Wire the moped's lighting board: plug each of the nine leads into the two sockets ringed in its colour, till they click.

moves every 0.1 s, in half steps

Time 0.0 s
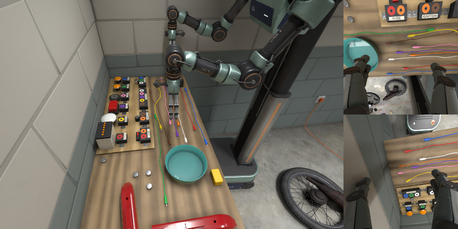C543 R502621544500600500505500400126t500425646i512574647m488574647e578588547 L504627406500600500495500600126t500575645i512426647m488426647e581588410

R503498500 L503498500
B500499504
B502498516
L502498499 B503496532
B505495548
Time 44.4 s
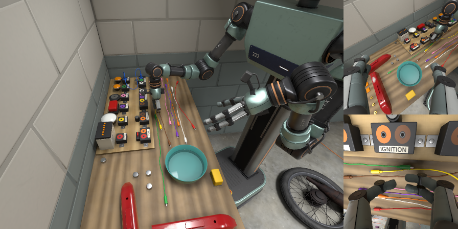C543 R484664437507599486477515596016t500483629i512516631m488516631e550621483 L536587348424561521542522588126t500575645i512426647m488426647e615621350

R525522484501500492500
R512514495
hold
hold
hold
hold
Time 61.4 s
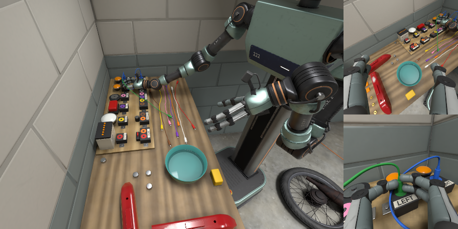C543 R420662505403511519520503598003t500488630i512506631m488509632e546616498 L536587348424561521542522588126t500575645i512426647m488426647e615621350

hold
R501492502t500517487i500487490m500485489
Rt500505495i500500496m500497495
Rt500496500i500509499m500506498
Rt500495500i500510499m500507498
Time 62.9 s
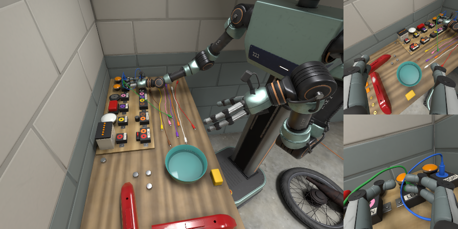C543 R427658499400507505507524597016t500482629i512516631m488516630e555618507 L536587349424561521542522588126t500575645i512426647m488426647e615621350

R550476444472452482500
R546482446488452473500
R547488444503454466500
R549494443513456463500
R555496438516456460500
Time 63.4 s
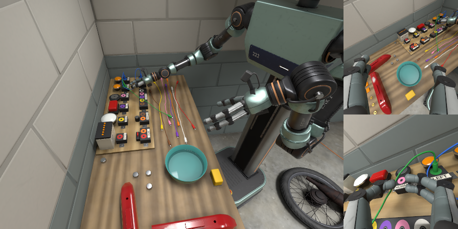C543 R438656484411530466477536591016t500482629i512516631m488516630e562609526 L536587349424561521542522588126t500575645i512426647m488426647e615621350

R561498435515462456500
R563502438507478449500
R560506447499494443500
R559508450498506439500
R565510447500518435500
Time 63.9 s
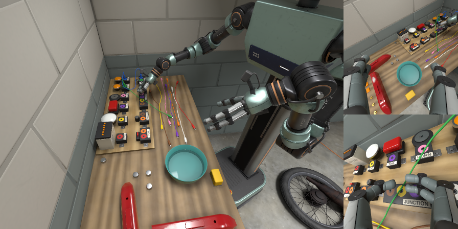C543 R454658469440566455481543588016t500482629i512516631m488516630e559604531 L536587349424561521542522588126t500575645i512426647m488426647e615621350

R576514444504528428500
R584516439512534427500
R590518439520536433500
R594518438526538438500
R605518435532546442500
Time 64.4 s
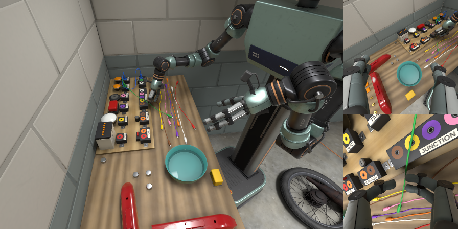C543 R476664455479595477532529590016t500482629i512516631m488516630e556617509 L536587349424561521542522588126t500575645i512426647m488426647e615621351

R605516435531548450500
R600518441524540464500
R582520454516526476500
R556520473507514486500
R531520487
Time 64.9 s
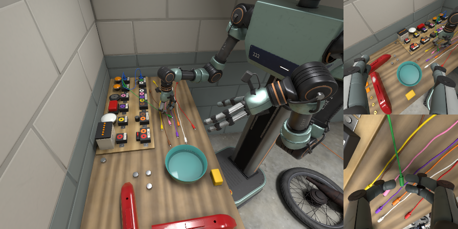C543 R498669442503600497562500578016t500482629i512516631m488516630e563627483 L536587348424561521542522588126t500575645i512426647m488426647e615621350

hold
hold
hold
hold
R502510499500496500500
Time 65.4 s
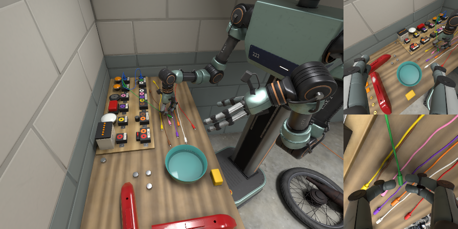C543 R499671442504600497562500578016t500482629i512516631m488516630e565627483 L536587348424561521542522588126t500575645i512426647m488426647e615621350

R500520497500494500500
R500528497500494500500
R502528499500496500500
R503524500
R503516500
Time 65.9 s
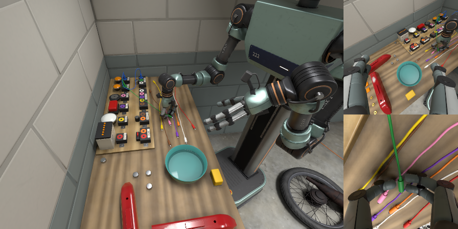C543 R499677441505600497559499581016t500482629i512516631m488516630e566627481 L536587348424561521542522588126t500575645i512426647m488426647e615621350

R501508502
R501504502t500500501
hold
Rt500503501i500496500m500496500
Rt500504501i500495500
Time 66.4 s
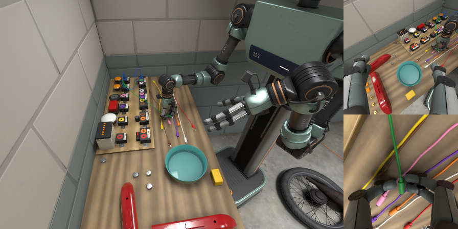C543 R499678441504600497559500581015t500484629i512515631m488516630e566627481 L536587348424561521542522588126t500575645i512426647m488426647e615621350

Ri500495500m500495500
Rt500498501i500495500m500495500
Ri500495500m500498501
Rt500501499i500498499m500499499
Rt500507497i500495497m500495497
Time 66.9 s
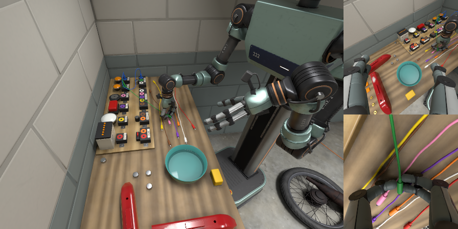C543 R499678441504600497559500581009t500484628i512509631m488511630e566627481 L536587348424561521542522588126t500575645i512426647m488426647e615621350

Rt500513494i500491494m500491495
Rt500513493i500490494m500490495
Rt500512494
Rt500512494
hold
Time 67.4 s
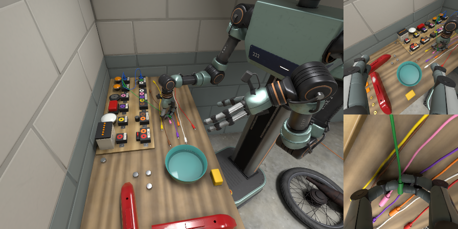C543 R499678441504600497559500581004t500488627i512508630m488510629e566627481 L536587348424561521542522588126t500575645i512426647m488426647e615621350

Ri500490495m500490496
Rm500490495
hold
R504494502
R505484503
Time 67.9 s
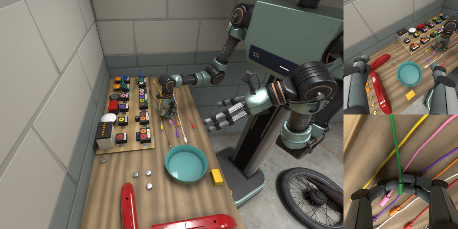C543 R499678441505600497559500581004t500488628i512509630m488510629e566627481 L536587348424561521542522588126t500575645i512426647m488426647e615621350

R513466510
R524450519
R532450525
R535464528
R527478522
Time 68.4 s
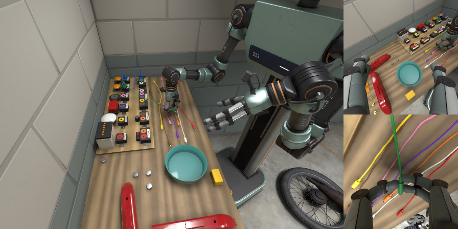C543 R505668446504600497559500581004t500488628i512509630m488510630e568628488 L536587349424561521542522588126t500575645i512426647m488426647e615621350

hold
hold
hold
hold
hold
